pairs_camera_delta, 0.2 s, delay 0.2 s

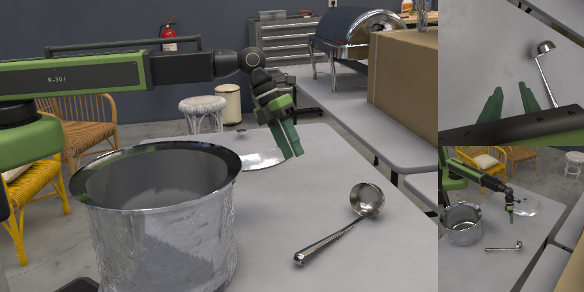R 191 17 1116, 42 91 4, 47 -18 -86, 33. Camera 1287, -8 -94 -34

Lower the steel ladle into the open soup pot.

position x=+7 y=+35 z=-110 rotation rx=-8.7 ry=-1.9 rz=+6.3
